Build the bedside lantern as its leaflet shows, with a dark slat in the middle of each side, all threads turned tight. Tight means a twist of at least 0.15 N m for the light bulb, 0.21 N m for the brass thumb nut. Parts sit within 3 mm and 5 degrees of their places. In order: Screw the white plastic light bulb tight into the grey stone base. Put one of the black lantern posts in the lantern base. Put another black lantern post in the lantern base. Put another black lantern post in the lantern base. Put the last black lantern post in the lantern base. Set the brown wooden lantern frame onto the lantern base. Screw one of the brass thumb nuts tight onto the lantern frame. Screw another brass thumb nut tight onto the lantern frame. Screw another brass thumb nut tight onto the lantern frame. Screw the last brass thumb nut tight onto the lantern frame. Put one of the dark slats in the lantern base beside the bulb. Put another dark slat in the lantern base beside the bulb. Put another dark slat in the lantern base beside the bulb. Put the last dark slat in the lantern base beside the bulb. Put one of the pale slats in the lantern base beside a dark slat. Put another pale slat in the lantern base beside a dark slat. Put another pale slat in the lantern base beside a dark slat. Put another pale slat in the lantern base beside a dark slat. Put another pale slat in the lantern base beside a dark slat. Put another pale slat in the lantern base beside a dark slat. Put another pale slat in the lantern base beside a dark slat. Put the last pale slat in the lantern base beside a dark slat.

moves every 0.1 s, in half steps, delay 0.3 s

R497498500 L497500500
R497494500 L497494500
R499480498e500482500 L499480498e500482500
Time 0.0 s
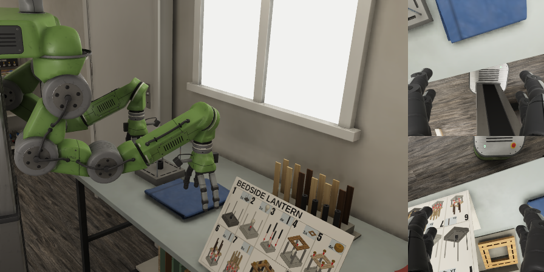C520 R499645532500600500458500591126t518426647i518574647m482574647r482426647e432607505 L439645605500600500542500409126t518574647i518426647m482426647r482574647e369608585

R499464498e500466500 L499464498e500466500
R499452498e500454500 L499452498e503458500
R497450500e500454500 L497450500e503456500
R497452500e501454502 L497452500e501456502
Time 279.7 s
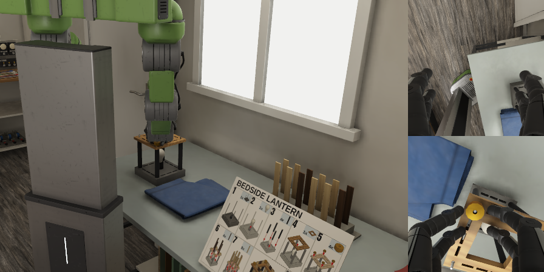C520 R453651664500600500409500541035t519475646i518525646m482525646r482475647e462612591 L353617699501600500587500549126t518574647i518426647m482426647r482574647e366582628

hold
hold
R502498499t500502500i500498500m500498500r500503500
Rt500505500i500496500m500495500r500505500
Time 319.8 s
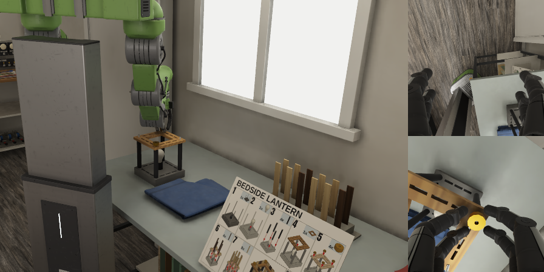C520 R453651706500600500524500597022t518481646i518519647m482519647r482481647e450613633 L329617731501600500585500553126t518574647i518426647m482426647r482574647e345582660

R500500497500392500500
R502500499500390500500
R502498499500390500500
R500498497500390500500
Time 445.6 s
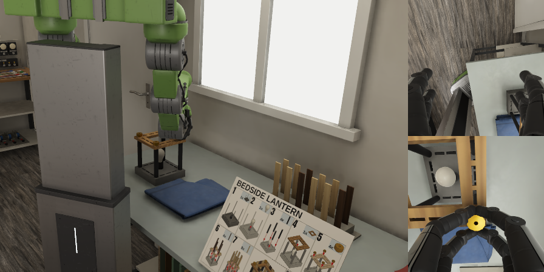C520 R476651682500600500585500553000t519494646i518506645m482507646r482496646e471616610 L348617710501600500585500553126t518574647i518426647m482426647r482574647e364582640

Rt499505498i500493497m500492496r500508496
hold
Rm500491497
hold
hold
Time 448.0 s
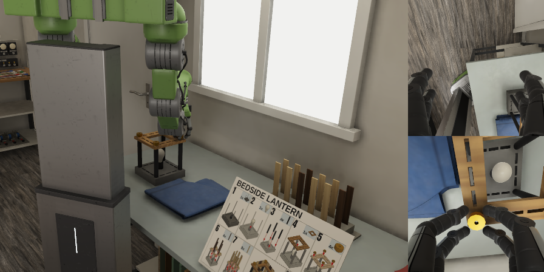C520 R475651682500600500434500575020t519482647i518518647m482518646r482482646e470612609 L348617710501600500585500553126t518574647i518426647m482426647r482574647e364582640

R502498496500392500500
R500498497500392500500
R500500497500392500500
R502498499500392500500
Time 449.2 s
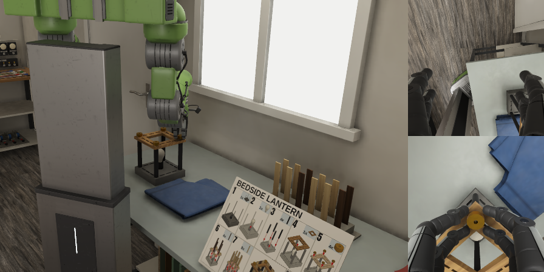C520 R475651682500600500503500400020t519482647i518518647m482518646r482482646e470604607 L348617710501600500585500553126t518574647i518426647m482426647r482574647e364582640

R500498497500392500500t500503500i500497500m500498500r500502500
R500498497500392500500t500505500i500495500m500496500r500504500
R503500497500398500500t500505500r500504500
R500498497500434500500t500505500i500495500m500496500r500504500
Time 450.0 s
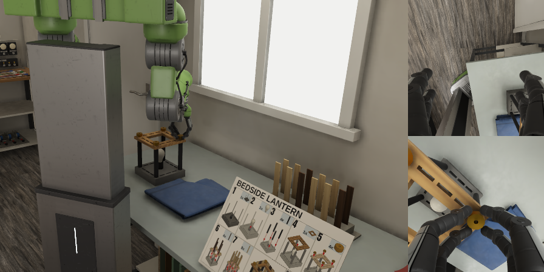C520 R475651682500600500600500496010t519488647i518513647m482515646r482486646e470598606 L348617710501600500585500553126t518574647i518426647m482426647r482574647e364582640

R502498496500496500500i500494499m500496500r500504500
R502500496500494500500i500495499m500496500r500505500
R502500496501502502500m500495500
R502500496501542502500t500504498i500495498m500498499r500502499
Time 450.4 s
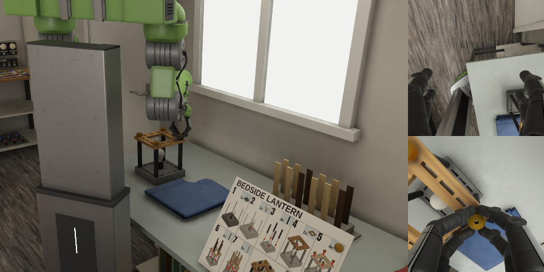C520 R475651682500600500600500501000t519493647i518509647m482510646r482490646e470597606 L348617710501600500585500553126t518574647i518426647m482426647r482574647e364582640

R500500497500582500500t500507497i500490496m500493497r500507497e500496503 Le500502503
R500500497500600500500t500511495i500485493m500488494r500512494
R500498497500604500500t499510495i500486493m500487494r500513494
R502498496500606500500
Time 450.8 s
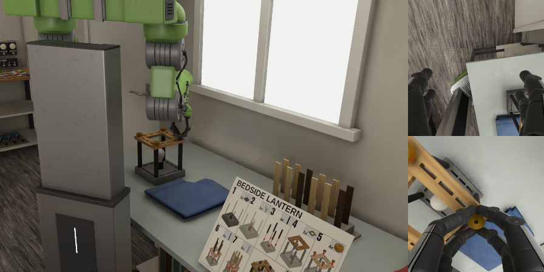C520 R475651682500600500600500490000t519494648i518507647m482507647r482493647e470598605 L348617710501600500585500553126t518574647i518426647m482426647r482574647e364582640

R500498497500606500500r500510495
R500498497500604500500
R500498497500604500500
R500498497500604500500
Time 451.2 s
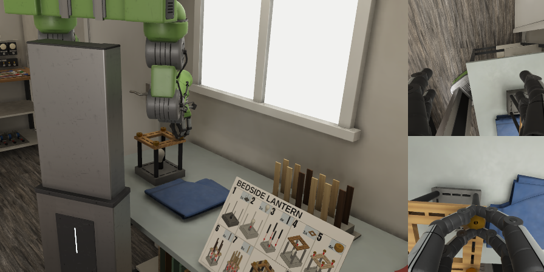C520 R476651682500600500565500424000t519496646i518504646m482505645r482497645e470599606 L349617710501600500585500553126t518574647i518426647m482426647r482574647e364582640

R500496497500604500500
R500498497500604500500
R500498497500604500500
R502498496500604500500
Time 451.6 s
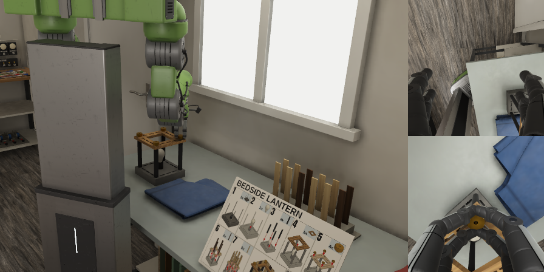C520 R476651682500600500483500402000t519496646i518504646m482505645r482497645e470603607 L349617710501600500585500553126t518574647i518426647m482426647r482574647e364582640

R502498496501604502500
R502498496500604500500
R502498496500602500500
R500498497500604500500
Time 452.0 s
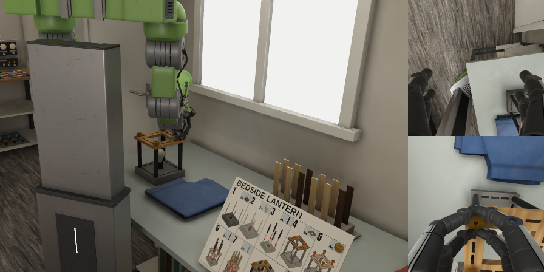C520 R475651682500600500418500443000t519496646i518504646m482505645r482497645e470607607 L348617710501600500585500553126t518574647i518426647m482426647r482574647e364582640

R502498496500604500500
R502498496500604500500
R500498497501604502500
R500498497501604502500
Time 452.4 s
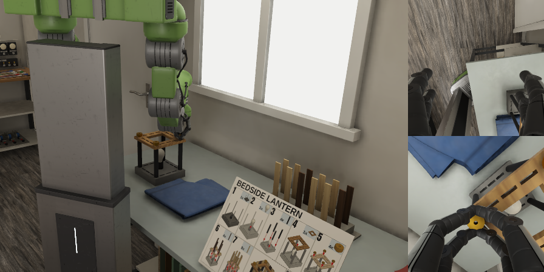C520 R475651682500600500400500507000t519496646i518504646m482505645r482497645e470609608 L348617710501600500585500553126t518574647i518426647m482426647r482574647e364582640

R502498496500604500500
R502498496500604500500
R500498497500602500500
R500498497500604500500
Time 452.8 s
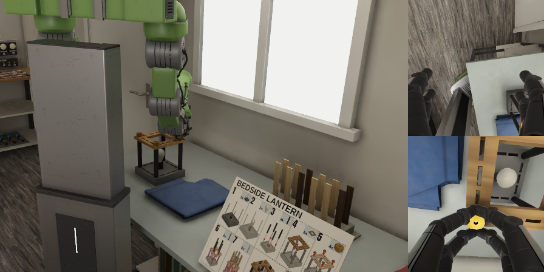C520 R476651682500600500442500582000t519497646i518504646m482505645r482497645e471612609 L349617710501600500585500553126t518574647i518426647m482426647r482574647e364582640

R500498497500604500500
R500498497500602500500
R500498497500604500500
R500498497500604500500
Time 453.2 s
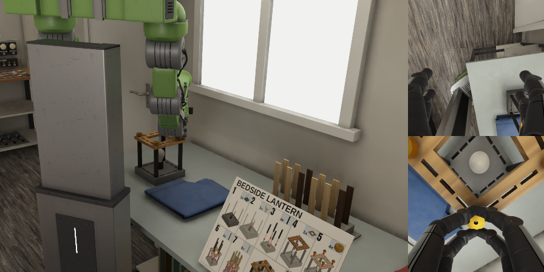C520 R476651682500600500507500600000t519497646i518504646m482505646r482497645e471613609 L348617710501600500585500553126t518574647i518426647m482426647r482574647e364582640

R502498496500596500500
R500498497500560500500
R500498497502522499500
Rt499508497i500490496m500492496r500507497
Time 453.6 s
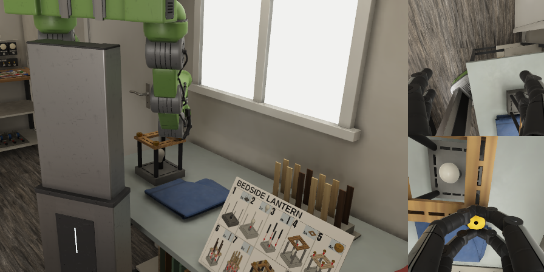C520 R476651682500600500580500559000t519497646i518504646m482505645r482497645e471615610 L349617710501600500585500553126t518574647i518426647m482426647r482574647e364582640

Rt499506497i500491496m500493497r500506497
Ri500492496m500494497r500505497
R502498496500498500500t499501499i500497498m500498499r500500499
Rt499492500i500507500m500506500r500492501
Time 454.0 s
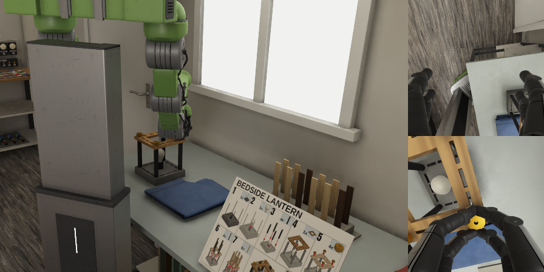C520 R475651682500600500590499544000t519497646i518504646m482505646r482497645e470615610 L349617710501600500585500553126t518574647i518426647m482426647r482574647e364582640

R500498497500502500500t499486501i500513501m500512501r500486502
R500498497500504500500t499486501i500514501m500513501r500486502
R502496496500500500500t500491500i500513501m500512501r500488501
R502498496500488500500t500497500i500505500m500504500r500495500
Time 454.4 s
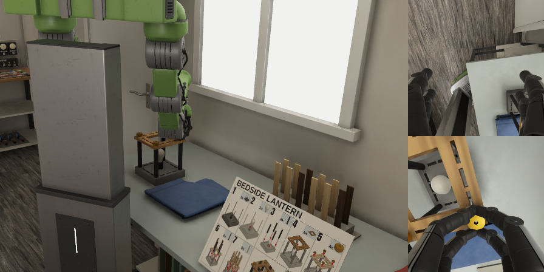C520 R475651682500600500590500545000t519493646i518506645m482507645r482494645e470615610 L348617710501600500585500553126t518574647i518426647m482426647r482574647e364582640

R502498499500452500500i500501500r500499500
R502498499500416500500r500501500
R502500496500402500500m500499500
R502500496500398500500
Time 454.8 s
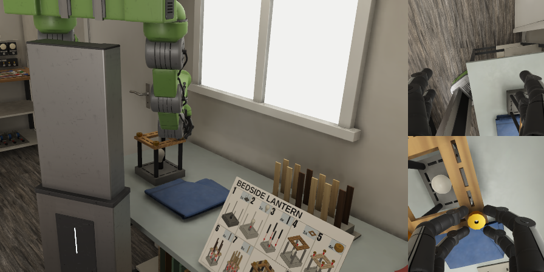C520 R475651682501600500586500551022t518481647i518519647m482519646r482481647e470615610 L348617710501600500585500553126t518574647i518426647m482426647r482574647e364582640

R500498497500396500500
R500498497498396501500
R500498497500398500500
R502498496500398500500
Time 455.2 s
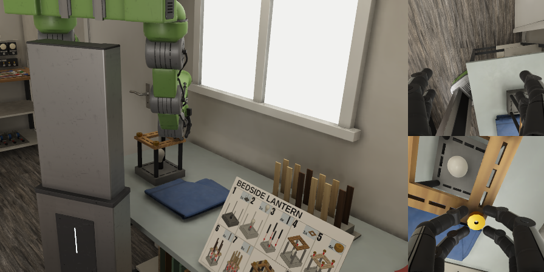C520 R476651682501600500539500592021t518482647i518519647m482518646r482482647e470614609 L348617710501600500585500553126t518574647i518426647m482426647r482574647e364582640

R500498497500398500500
R502498499500398500500
R502500499500398500500
R502500496500398500500
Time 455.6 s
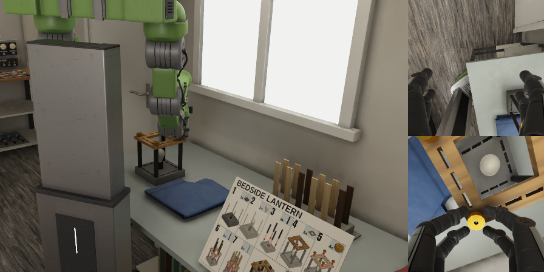C520 R475651682500600500454500589021t518482647i518518647m482518646r482482647e470612609 L348617710501600500585500553126t518574647i518426647m482426647r482574647e364582640

R502498496500398500500
R502498499500398500500
R500498497500396500500
R500500497500396500500
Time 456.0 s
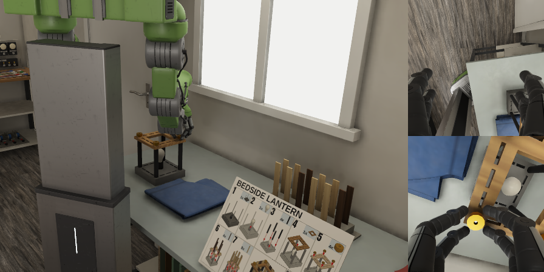C520 R475651682500600500405500531021t518482647i518518647m482518646r482482647e470610608 L348617710501600500585500553126t518574647i518426647m482426647r482574647e364582640

R500498497500398500500
R502498496500398500500
R500498497500398500500
R502500499500398500500
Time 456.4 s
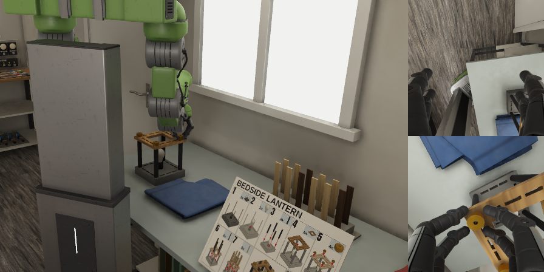C520 R475651682500600500407500464021t518482647i518518647m482518646r482482647e470608608 L348617710501600500585500553126t518574647i518426647m482426647r482574647e364582640

R502498499501396502500
R502500496501396502500
R502500496502398499500
R500498497502398499500
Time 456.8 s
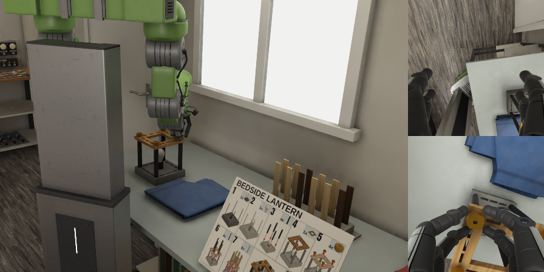C520 R475651682500600500467500406021t518482647i518518647m482518646r482482647e470604607 L348617710501600500585500553126t518574647i518426647m482426647r482574647e364582640

R500498497500398500500
R500498497500398500500
R502500496500398500500
R502498499500396500500t500503500i500497500m500498500r500503500
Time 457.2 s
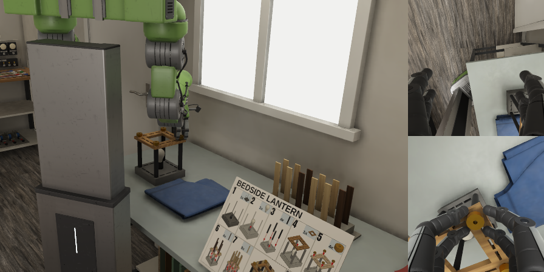C520 R475651682500600500533500406021t518482647i518518647m482518646r482482647e470603606 L348617710501600500585500553126t518574647i518426647m482426647r482574647e364582640

R502498499500396500500t500506500i500495500m500495500r500505500
R500500497500404500500i500495500r500505500
R502500496500438500500t500506500i500495500m500495500r500505500
R503498497501476502500t500506500i500495500m500495500r500505500
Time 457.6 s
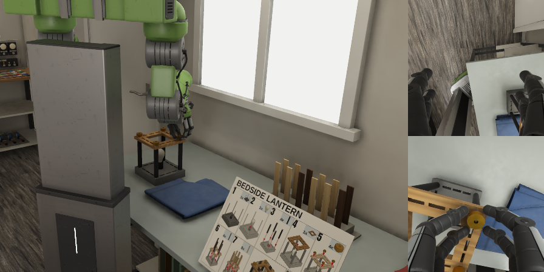C520 R475651682500600500590500456020t518482647i518518647m482518646r482482647e470599606 L348617710501600500585500553126t518574647i518426647m482426647r482574647e364582640

R503498497501494502500t500506500i500495500m500495500r500505500
R500498497500496500500t500500499i500495500m500495500r500506500
R500500497500496500500t500499499i500495500m500495500r500506500
R502500496500496500500i500499500m500494500
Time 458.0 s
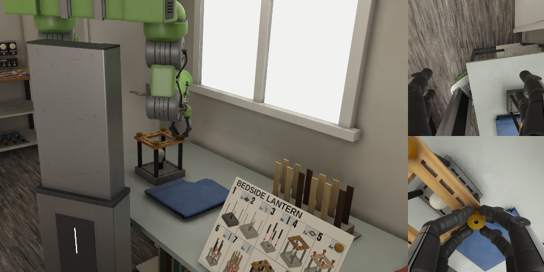C520 R475651682500600500600500502007t518489647i518512647m482512647r482488647e470598605 L348617710501600500585500553126t518574647i518426647m482426647r482574647e364582640

R502498496500496500500t500503499i500497498m500497498r500503498
R500500497500502500500t500507498i500492496m500494497r500508496
R500500497500540500500t500510496i500488494m500490494r500512494
R500498497500582500500t500507497i500490496m500492496r500509496
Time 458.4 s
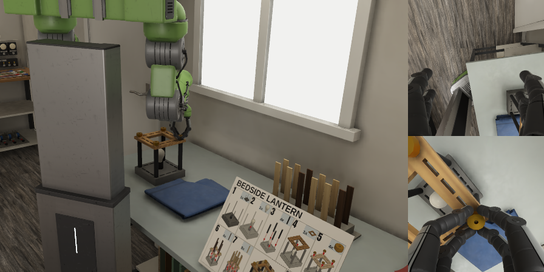C520 R476651682500600500600500506005t518489647i518509647m482508647r482492648e470597605 L349617710501600500585500553126t518574647i518426647m482426647r482574647e364582640

R500498497500600500500t500505498i500490496m500492496r500509496
R500496497500604500500t500506498i500490496m500490496r500510495
R500496497500604500500t500507497i500489495m500489495r500511494
R500498497500604500500i500489495m500488495r500512494
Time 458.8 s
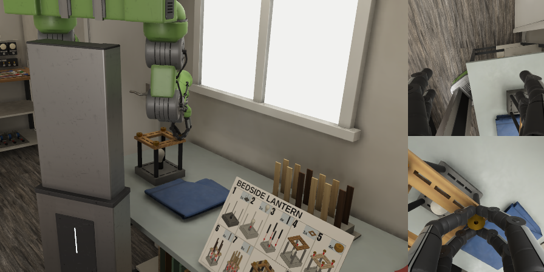C520 R475651682500600500594500467000t519493645i518506646m482507646r482495646e470599606 L348617710501600500585500553126t518574647i518426647m482426647r482574647e364582640

R500498497502604499500i500489495
R500496497502604499500
R500496497500604500500
R500496497501604502500r500512494
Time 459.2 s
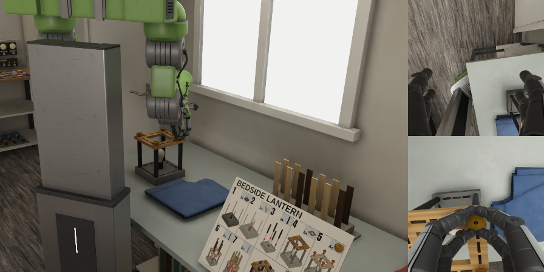C520 R476651682500600500544500410000t519494646i518505646m482507646r482495646e470603606 L349617710501600500585500553126t518574647i518426647m482426647r482574647e364582640

R500496497500604500500
R500496497500604500500
R502498499500604500500
R500496497500604500500
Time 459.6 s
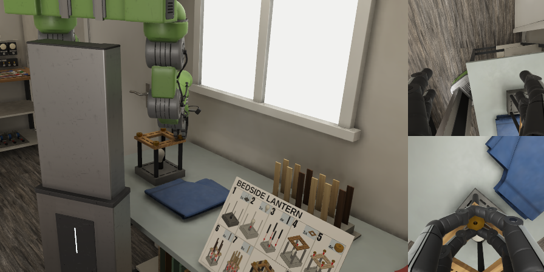C520 R475651682500600500467500405000t519495645i518503645m482506646r482495646e470606607 L349617710501600500585500553126t518574647i518426647m482426647r482574647e364582640

R502496496500604500500
R502498496500604500500
R502496496500604500500
R502496496500604500500
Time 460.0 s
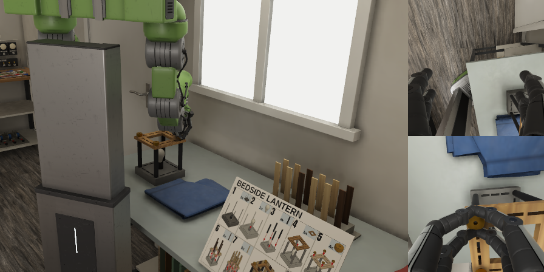C520 R475651682500600500415500447000t519495645i518502645m482504645r482497645e470608607 L348617710501600500585500553126t518574647i518426647m482426647r482574647e364582640

R502496496500604500500
R502496496500604500500
R502498496500604500500
R502496496501604502500
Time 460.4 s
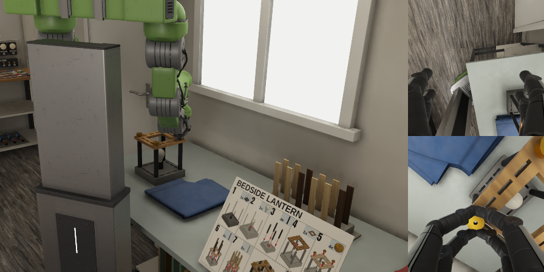C520 R475652682500600500403500523000t519496645i518502645m482504645r482497645e470610608 L348617711501600500585500553126t518574647i518426647m482426647r482574647e364582640

R500496494501604502500
R500498494500604500500
R500498494500602500500
R499496496500602500500
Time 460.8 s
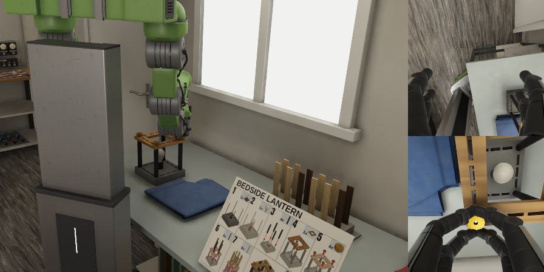C520 R476652682500600500447500585000t519496645i518502645m482504645r482497645e470613609 L348617710501600500585500553126t518574647i518426647m482426647r482574647e364582640

R499496496500604500500
R500498497500596500500
R500498497501560502500
R500496494501522502500
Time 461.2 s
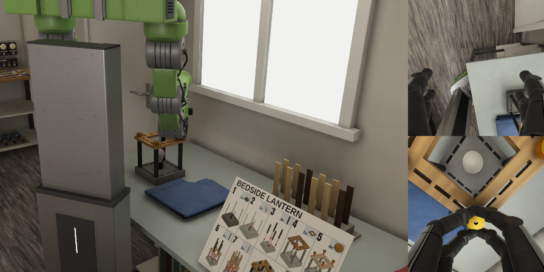C520 R476652682500600500522500598000t519496645i518503645m482504645r482498645e470614609 L349617710501600500585500553126t518574647i518426647m482426647r482574647e364582640

hold
hold
R499496496500542500500
R500498497500580500500
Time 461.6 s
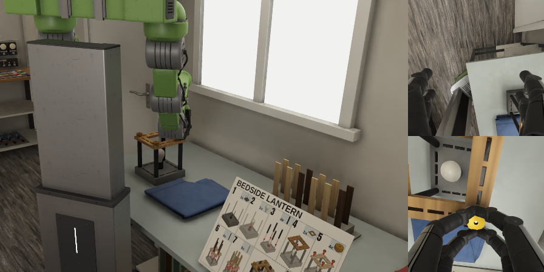C520 R476652682500600500563500577000t519496645i518503645m482504645r482498645e471615609 L349617710501600500585500553126t518574647i518426647m482426647r482574647e364582640

R500498497500560500500
hold
hold
hold
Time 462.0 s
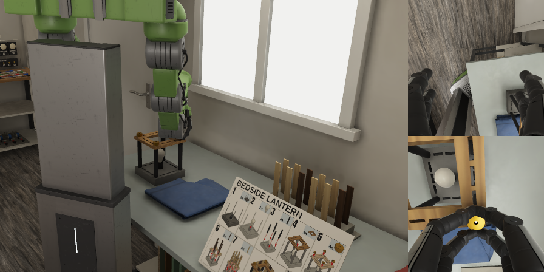C520 R476652682500600500586500551000t519496645i518503645m482504645r482498645e471616610 L349617710501600500585500553126t518574647i518426647m482426647r482574647e364582640

R500496497500498500500t499504498i500493496m500492496r500507496
Rt499497500i500502499m500500499r500498499
R499496496500500500500t499489501i500512501m500510500r500488501
R499496496500504500500t499487502i500515502m500513502r500485502
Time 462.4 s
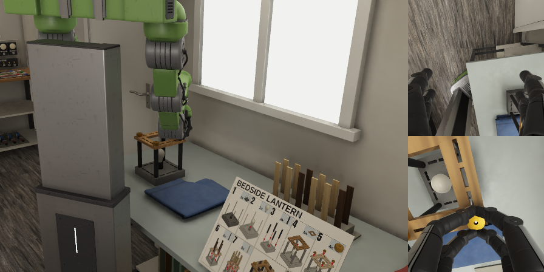C520 R476652682500600500588500548000t519496645i518503645m482504645r482498645e471616610 L349617710501600500585500553126t518574647i518426647m482426647r482574647e364582640

R500496497500502500500t500488502i500515502m500514502r500484502
R502498496500488500500t500495501i500510501r500491501
R503498497501450502500i500503500m500503500r500497500
R503498497500412500500
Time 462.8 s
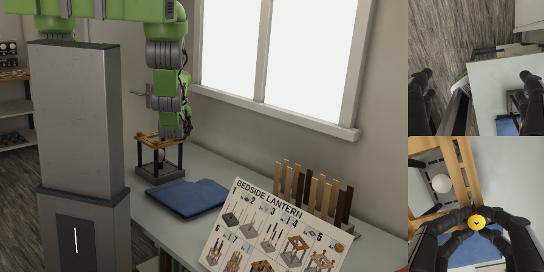C520 R475651682500600500588500547017t518483646i518516646m482516646r482484646e470616610 L348617710501600500585500553126t518574647i518426647m482426647r482574647e364582640

R503498497500396500500i500498500m500499500r500501500
R500498497500392500500m500499500
R500498497500392500500
R500498497500392500500
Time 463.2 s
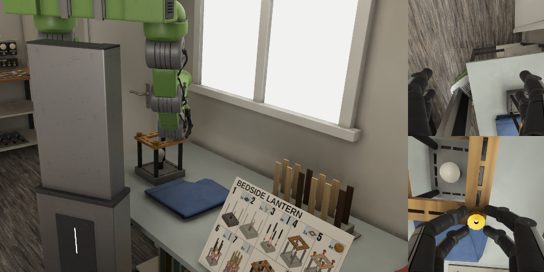C520 R476651682500600500550500586022t518482647i518519646m482519647r482481646e471615610 L348617710501600500585500553126t518574647i518426647m482426647r482574647e364582640

R502500496500392500500
R500500497500392500500
R500500497500392500500
R502498499500392500500
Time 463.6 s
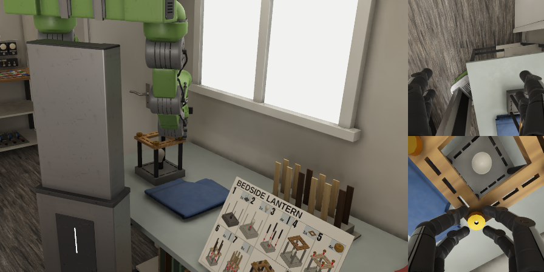C520 R475651682500600500481500598021t518482647i518518646m482518647r482482646e471614609 L348617710501600500585500553126t518574647i518426647m482426647r482574647e364582640

R503498497500392500500
R502498496500392500500
R500498497500392500500
R500498497500392500500
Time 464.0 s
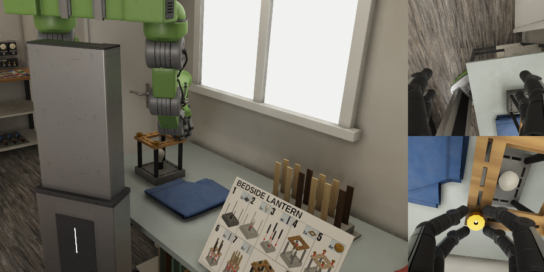C520 R475651682500600500416500554021t518482647i518518646m482518647r482482646e470612609 L348617710501600500585500553126t518574647i518426647m482426647r482574647e364582640

R500498497500392500500
R500500497500392500500
R502498499500392500500
R503498497500392500500
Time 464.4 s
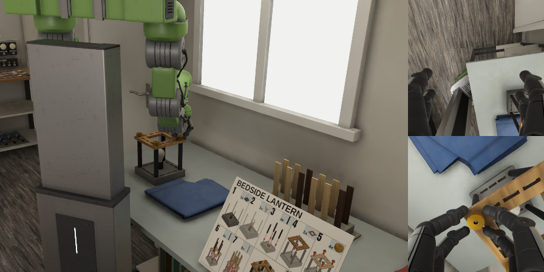C520 R475651682500600500403500476021t518482647i518518646m482518647r482482646e470610608 L348617710501600500585500553126t518574647i518426647m482426647r482574647e364582640

R502498496501392502500
R500500497501392502500
R500498497502394499500
R500498497502392499500
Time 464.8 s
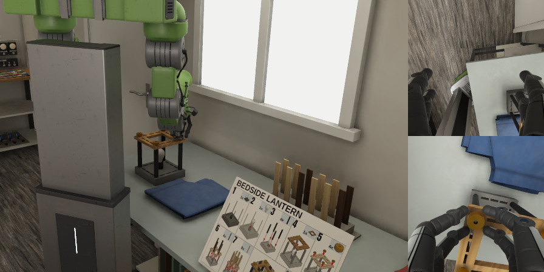C520 R475651682500600500461500408021t518482647i518518646m482518647r482482646e470606607 L348617710501600500585500553126t518574647i518426647m482426647r482574647e364582640

R500498497500392500500
R503500497500392500500
R503500497500392500500
R500498497500392500500t500503500i500498500m500497500r500503500
